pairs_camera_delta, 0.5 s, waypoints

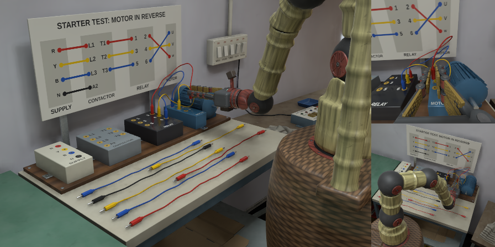R 30 -114 1465, -76 -16 63, 65 -26 72, 11. Base. Camera 561, -1 -93 -35

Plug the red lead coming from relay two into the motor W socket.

position x=-19 y=+17 z=+24 rotation rx=+0.1 ry=+5.3 rz=+2.0 grip=-11 | base forward=+0 left=+0 turn_left=+0.0
